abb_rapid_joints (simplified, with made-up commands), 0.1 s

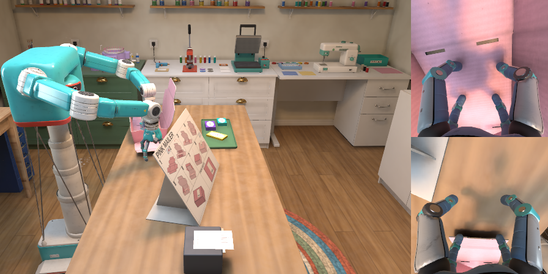R joints 68 57 -80 84 88 -73 -105, 479 -314 48, 1 1 -100, -83 56 0, 99, tips 0 -56 123, 55 0 123, 0 56 123, -56 0 123. L joints 70 21 -75 74 -105 81 108, 445 52 15, -1 -1 -100, 74 67 -1, 80, tips 0 47 123, 48 0 123, 0 -47 124, -43 0 123. Torso joints 500. Base. Camera 565 -1668 773, 10 90 -43, 99 -10 1
T_ROB_R: MoveAbsJ [68.5,56.9,-79.7,84.3,87.6,-73.1,-105.0], v10, fine, tool0;
T_ROB_R: g_MoveTo 98.9;
T_ROB_R: Set_thumb [0.0,-56.2,123.2];
T_ROB_R: Set_index [55.4,0.0,123.4];
T_ROB_R: Set_middle [0.0,56.1,123.4];
T_ROB_R: Set_ring [-55.6,0.0,123.2];
T_ROB_L: MoveAbsJ [69.8,21.0,-75.0,74.3,-105.0,81.3,108.2], v10, fine, tool0;
T_ROB_L: g_MoveTo 80.4;
T_ROB_L: Set_thumb [0.0,46.6,123.3];
T_ROB_L: Set_index [47.6,0.0,123.2];
T_ROB_L: Set_middle [0.0,-47.3,123.5];
T_ROB_L: Set_ring [-43.4,0.0,123.1];
Set_torso [500.3];
Set_base [0.0,0.0,0.0];

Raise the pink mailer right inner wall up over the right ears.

T_ROB_R: MoveAbsJ [67.8,54.6,-82.2,80.0,87.8,-70.9,-103.6], v200, fine, tool0;
T_ROB_R: g_MoveTo 99.3;
T_ROB_R: Set_thumb [0.0,-56.2,123.4];
T_ROB_R: Set_index [54.9,0.0,123.8];
T_ROB_R: Set_middle [0.0,56.5,123.3];
T_ROB_R: Set_ring [-55.9,0.0,123.2];
T_ROB_L: MoveAbsJ [68.9,20.3,-76.1,72.9,-105.5,81.0,107.7], v100, fine, tool0;
T_ROB_L: g_MoveTo 81.7;
T_ROB_L: Set_thumb [0.0,46.5,123.4];
T_ROB_L: Set_index [46.6,0.0,123.2];
T_ROB_L: Set_middle [0.0,-47.8,123.0];
T_ROB_L: Set_ring [-44.9,0.0,124.2];
Set_torso [499.4];
Set_base [-0.1,0.0,0.0];
